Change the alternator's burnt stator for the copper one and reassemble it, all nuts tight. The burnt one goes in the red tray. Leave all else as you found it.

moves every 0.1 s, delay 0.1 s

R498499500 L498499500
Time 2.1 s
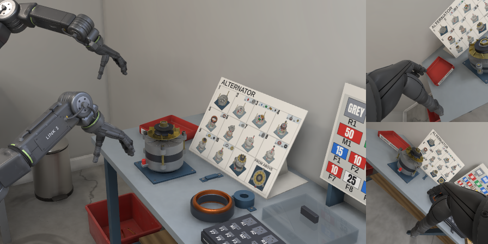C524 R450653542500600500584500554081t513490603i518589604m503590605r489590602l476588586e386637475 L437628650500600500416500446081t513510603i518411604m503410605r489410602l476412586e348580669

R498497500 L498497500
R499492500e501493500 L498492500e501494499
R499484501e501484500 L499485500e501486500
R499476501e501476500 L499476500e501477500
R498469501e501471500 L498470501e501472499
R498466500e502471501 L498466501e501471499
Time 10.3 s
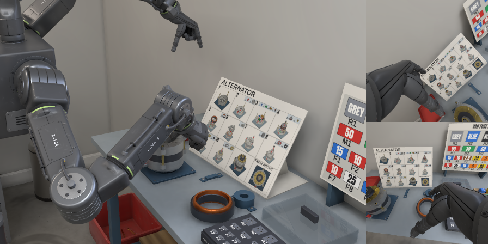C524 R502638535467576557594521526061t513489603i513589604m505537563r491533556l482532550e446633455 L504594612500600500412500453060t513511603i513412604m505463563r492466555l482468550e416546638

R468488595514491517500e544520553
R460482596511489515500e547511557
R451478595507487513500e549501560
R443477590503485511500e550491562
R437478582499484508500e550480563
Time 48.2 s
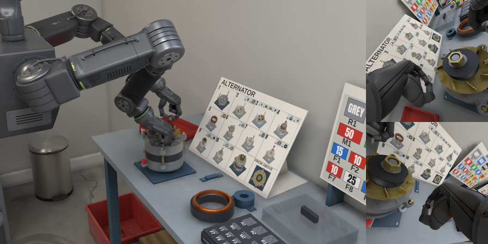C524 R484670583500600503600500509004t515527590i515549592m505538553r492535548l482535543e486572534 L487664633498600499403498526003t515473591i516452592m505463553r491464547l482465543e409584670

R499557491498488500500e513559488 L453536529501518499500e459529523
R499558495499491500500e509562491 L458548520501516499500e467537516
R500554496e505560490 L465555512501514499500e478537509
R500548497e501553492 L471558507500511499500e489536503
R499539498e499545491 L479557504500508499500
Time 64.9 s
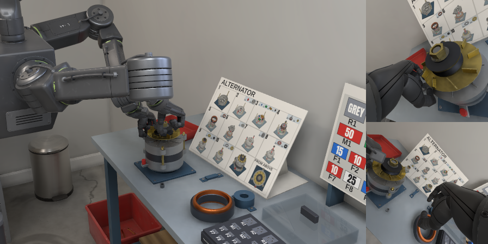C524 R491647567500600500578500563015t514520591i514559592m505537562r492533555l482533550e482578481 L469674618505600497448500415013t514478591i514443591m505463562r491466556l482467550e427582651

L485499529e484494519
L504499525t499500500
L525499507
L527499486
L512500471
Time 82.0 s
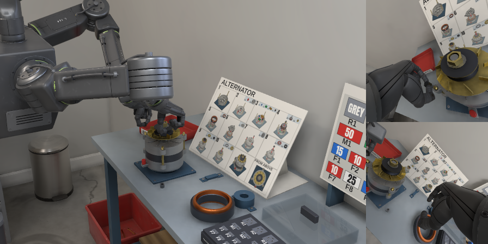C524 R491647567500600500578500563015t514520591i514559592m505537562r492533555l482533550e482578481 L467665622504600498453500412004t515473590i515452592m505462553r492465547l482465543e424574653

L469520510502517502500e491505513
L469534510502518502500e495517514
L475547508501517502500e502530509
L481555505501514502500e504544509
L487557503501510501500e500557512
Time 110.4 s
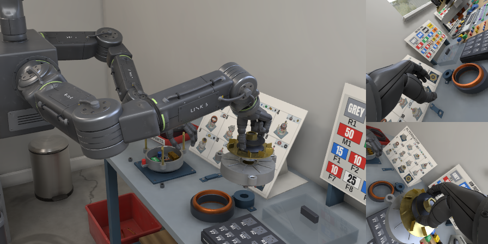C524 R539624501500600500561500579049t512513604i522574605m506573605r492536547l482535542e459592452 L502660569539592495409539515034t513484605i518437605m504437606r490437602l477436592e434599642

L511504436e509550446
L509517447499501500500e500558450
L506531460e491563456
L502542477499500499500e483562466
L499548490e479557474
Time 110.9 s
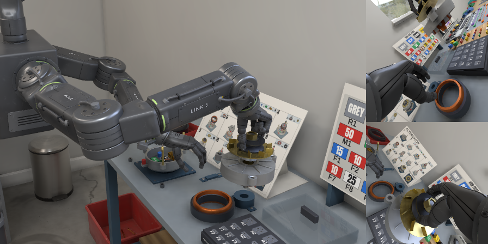C524 R539624501500600500561500579049t512513604i522574605m506573605r492536547l482535542e459592452 L508666545538592494409538515034t513484605i518437605m504437606r490437602l477436592e437618621

L497543499e479547481
L497535502e481536485
L497521503e487522490
hold
hold
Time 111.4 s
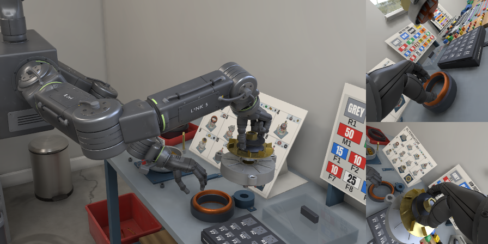C524 R539624501500600500561500579049t512513604i522574605m506573605r492536547l482535542e459592452 L508682543538592494409539515034t513484605i518437605m504437606r490437602l477436592e430636614

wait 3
L496498501
hold
hold
L496497502
hold
hold
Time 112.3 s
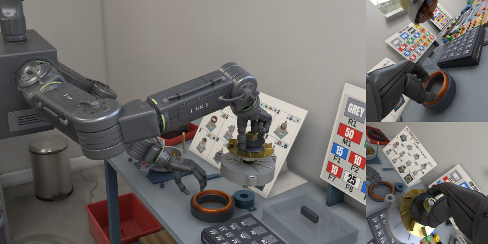C524 R539624501500600500561500579049t512513604i522574605m506573605r492536547l482535542e459592452 L508682543539592494409539515034t513484605i518437605m504437606r490437602l477436592e429637614

hold
hold
L496506500e495508493
L495514500e490515490
L495522500500501500500e486521486
L495523500e485520485
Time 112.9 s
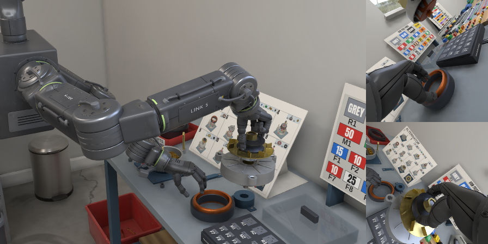C524 R539624501500600500561500579049t512513604i522574605m506573605r492536547l482535542e459592452 L508685543539592494409539515034t513484605i518437605m504437606r490437602l477436592e428639613

L496522501
L496520501
L496517501
L496514501
L496509501
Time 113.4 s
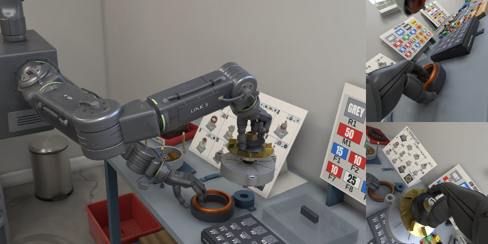C524 R539624501500600500561500579049t512513604i522574605m506573605r492536547l482535542e459592452 L508694543538592494409539516034t513484605i518437605m504437606r490437602l477436592e423646609

hold
hold
Lt500497500i500503500m500504500r500503500l500503500
Lt500495500i500505500m500506500r500505500l500505500
Lt500495500i500505500m500506500
Lt500495500i500500499m500506500r500505500l500505500
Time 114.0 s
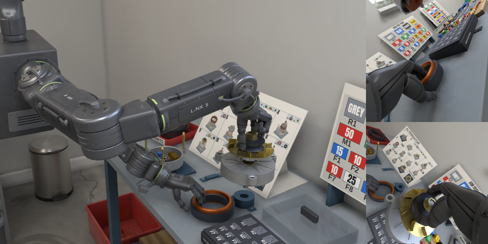C524 R539624501500600500561500579049t512513604i522574605m506573605r492536547l482535542e459592452 L507697543538592494409539516029t513481605i518439606m504440606r490439602l477438592e422647608

Lt500495500i500499500m500506500r500505500l500505500
Lt500496500i500499500m500506500r500505500l500499500
Lt500500499m500502499r500504500l499500500
Lt502479492i500512497m500506496r500503499l500502500
Lt505461479i499523493m500512494r500506498
Lt508452465i499529488m501517492r500509497l501505499
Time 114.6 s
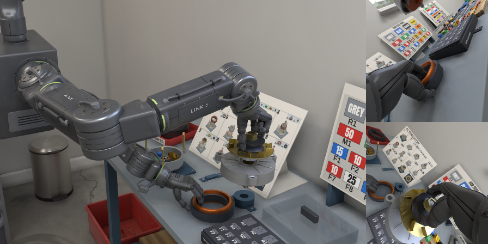C524 R539624501500600500561500579049t512513604i522574605m506573605r492536547l482535542e459592452 L508697543538592494409539516020t513476604i518440605m504447606r490445602l477441592e422647608

Lt508454466l500505499
Lm500518491r501509497
Li498529488
Li498529487l499505500
hold
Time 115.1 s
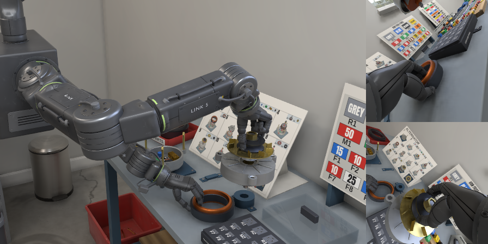C524 R539624501500600500561500579049t512513604i522574605m506573605r492536547l482535542e459592452 L507697543538592494409538516016t516472603i519441605m503447605r490447602l478442591e422647608

hold
hold
Lt504456467l499504499
hold
hold
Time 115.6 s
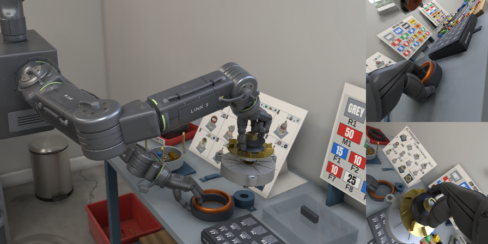C524 R539624501500600500561500579049t512513604i522574605m506573605r492536547l482535542e459592452 L507697543538592494409538516015t516472603i517441605m502448605r490448602l478444592e422646608

L497492502499499498500
L497485502500499497500t502456467r501507497l499503500
L497475502502499495500
L496465501504499494500
L495455500504500494500e509489508
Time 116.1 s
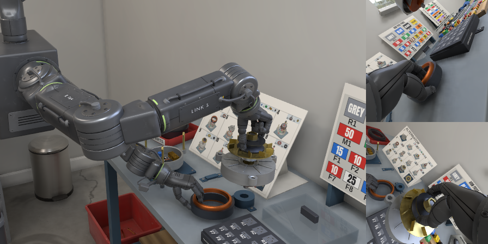C524 R540624501500600500561500579049t512513604i522574605m506573605r492536547l482535542e459592452 L508695544539592495409539515015t517472603i517441605m502448605r490448602l477445592e422646609

R494488502 L494445500e512485510
R491489506 L494440501e514482511
R488490512 L494439503t501456468i500530486l500504500e513482510
R484491521 L491442510e510484515
R479491528 L486448519e506487522
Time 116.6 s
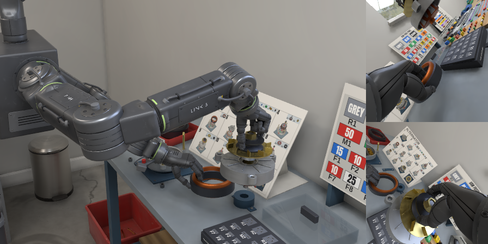C524 R539624503500600500561500579049t512513604i522574605m505573605r492536547l482535542e459592451 L507675544542591498410541517015t517472603i517441605m502448605r490448602l477445592e426641614

R475491534 L478462532t500456468m503517490l500504499e498493534
R472491538 L472477543e490499543
R471491539 L468488550e483502549
R471492540 L467493553t500456468m505518489l501504499e477503550
R472492540 L466496553e474502550
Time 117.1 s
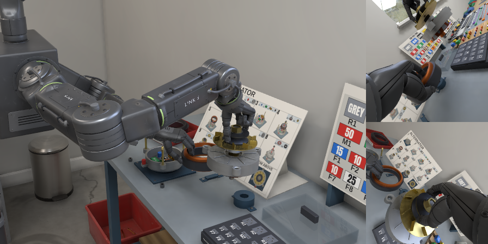C524 R531625516500600500561500579049t512513604i522574605m505573605r492536547l482535542e459592451 L500662556542591498411542517015t516472603i516441605m499449605r490449601l477447592e424639629

R472493539 L466497553e470500549
R472493539 L466497553t499456468m501517491e467498548
R472492539 L466497553e464495547
R472492539 L466497554m499516492e461493546
R472492540e515487514 L466497554e458490544
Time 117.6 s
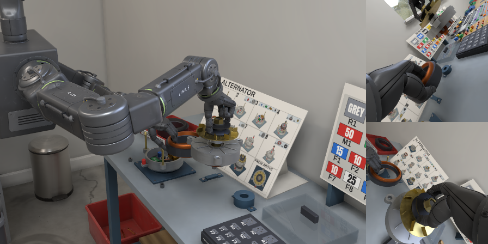C524 R521626532500600500561500579049t512513604i522574605m506573605r492536547l482535542e462591454 L488662577542591497411542517015t517473603i517442605m507448605r490449601l477447592e411639650

R472493540e516485516 L466497554e455488542
R472493539e517483518 L466497553e452485540
R472493539e518483520 L468497550m500517491l501503499e453483535
R472493538e519483522 L470497546e455482530
R474493535e519484523 L475496537m502517490e463484523
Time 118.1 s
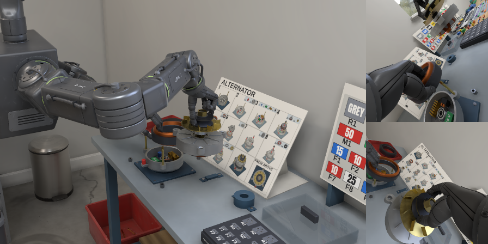C524 R511627548500600500561500579049t512513604i522574605m506573605r492536547l482535542e468585460 L475663599542591497411542517015t516473603i516441605m502449606r490449601l477447592e393634668

R476493531e517485523 L481497528m504518489e472488515
R481492525e514487520 L488496516e484493508
R486491518e511490516 Lm500517491e493497503
R490491510e507494511 Lm499516492l500502500
Re503495505
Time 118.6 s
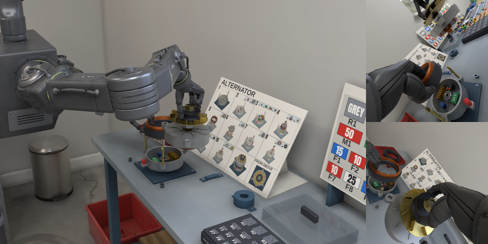C524 R503628561500600500561500579049t512513604i522574605m506573605r492536547l482535542e474581467 L469663610542591497411542516015t517473603i516442605m507449606r490449601l478446591e381629674

hold
hold
Li500529487m497516491l501504499
hold
L496496501m500517490
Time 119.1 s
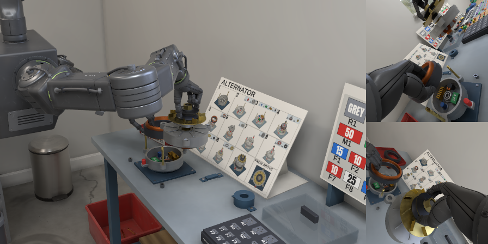C524 R502629562500600500561500579049t512513604i522574605m506573605r492536547l482535542e475580468 L469663610542591498411541517015t516473603i516441605m505448606r490448602l478445592e381629674

R497490500 Lm504518489l500502499
R497491499
hold
Ll499502500
hold
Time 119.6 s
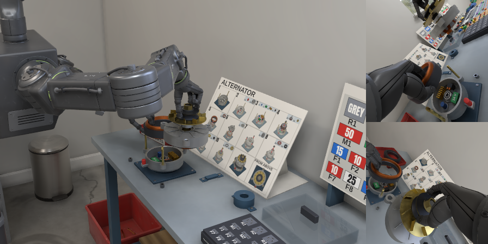C524 R502629562500600500561500579049t512513604i522574605m506573605r492536547l482535542e475580468 L469663610542591498411541517015t516473603i515441605m501449605r490449602l478446591e381629674

hold
L498500496502500498500
L500505492504500498500
L500515491504500499500l499503500
L499523494e504514490
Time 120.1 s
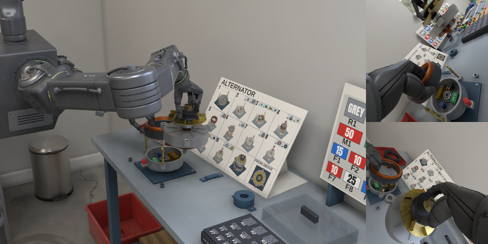C524 R502629562500600500561500579049t512513604i522574605m506573605r492536547l482535542e475580468 L469664609542591499411541517015t516473603i515441605m501449605r490449601l477446591e382630673

L498529498e498515491
L497531500501500498500r500506498l499504499e496514492
L496526501e496513492
L496520500i501530486l499502500e497511493
L496514500e497509494
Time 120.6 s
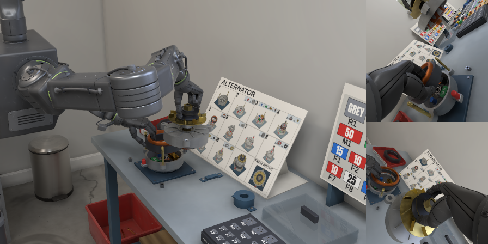C524 R502629562500600500561500579049t512513604i522574605m506573605r492536547l482535542e475580468 L470677608541591501410540518015t516473603i515441605m501449605r489449602l476447592e382636670

L497510500e498507495
L497508500i500529487m503519489r501507497e499505496
L497506500e499504497
L496503500m502518489e500503497
Li499528487m499516491l500502499e500502498
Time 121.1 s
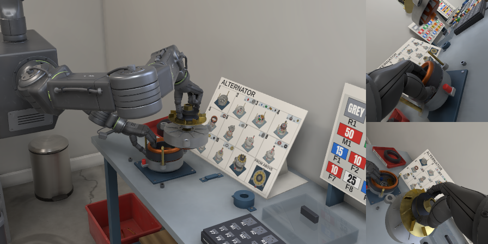C524 R502629562500600500561500579049t512513604i522574605m505573605r492536547l482535542e475580468 L470683608541591501410540518015t516473603i517442605m505449606r490449602l477446592e381639668

hold
hold
L497497500501500499500m500517490l500504499
L497496501501500500500
L497496501501500501500m499516491
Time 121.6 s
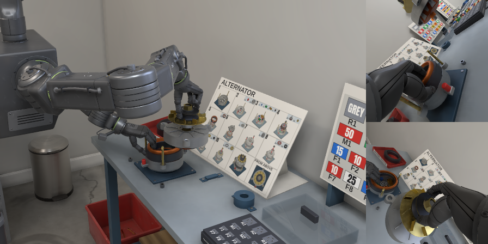C524 R502629562500600500561500579049t512513604i522574605m506573605r492536547l482535542e475580468 L470683608541591502410540518015t516473603i518442605m506449606r490449602l477446592e381639668

L497496501501501502500i498527488m496514493
hold
L497496500501501500500m497515492
Lm500517490
hold
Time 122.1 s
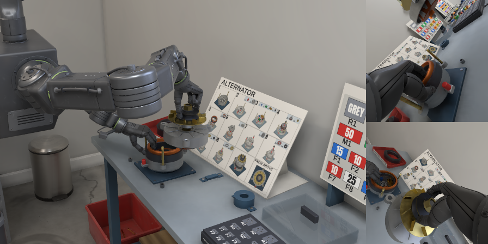C524 R502629562500600500561500579049t512513604i522574605m506573605r492536547l482535542e475580468 L470683609538593503409537518015t516473603i518441605m504448606r490449602l477446592e383638669

hold
L498499500t498473488i499515496m499509496r500504499l500502500
Lt500499500i500500501m499500500r500500501l500499500
Lt500501500i500499500m500499500r500499500
Lt500501500i501499500m501498500r500498499l500498500
Lt499501499i501498499m501498499r500498499l500498500
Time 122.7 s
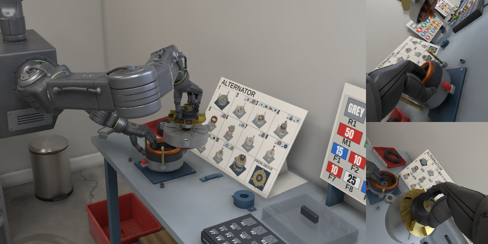C524 R502629562500600500561500579049t512513604i522574605m506573605r492536547l482535542e475580468 L470683609538592503409537519019t517475604i518440606m504447606r489448603l478445592e383638668

Lt499501499i501498499m500497499r500497500l500497500
Lt498509500i500492500m500491500r500491500l499491500
Lt496510501i499491500m499492500
Lt497507501i499495500r500494500
Lt498501501i499501500m499498500
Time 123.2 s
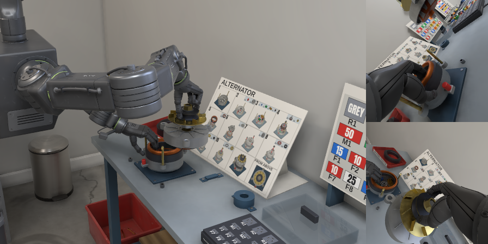C524 R502629562500600500561500579049t512513604i522574605m506573605r492536547l482535542e475580468 L470683609539592503409538519035t515483604i518432605m505439605r489440602l477437592e382638668

Lt499499500i500504500
Li500505500
L497495500i500505500
L497488500
L497477500
